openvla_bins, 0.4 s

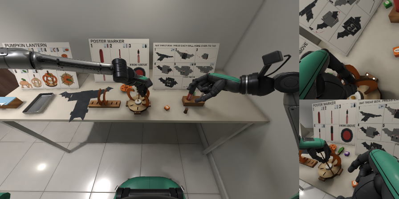R 173 -24 387, -75 53 40, -17 -73 66, 34, tips 15 13 124, 15 81 125, 7 43 74, -10 40 66, -22 39 59. L -32 -30 538, 1 66 75, -50 65 -57, 0, tips 14 -37 124, 18 -52 125, 8 -52 124, -9 -40 59, -21 -38 54. Base. Head 0 40. Camera 487, 0 -68 -74

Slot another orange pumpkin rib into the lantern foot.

128 128 128 128 128 128 90 128 128 128 128 128 128 128 128 128 128 128 128 128 128 128 128 128 128 128 128 128 14 127 137 130 128 122 129 129 122 130 128 128 128 128 128 128 128 128 128 128 128
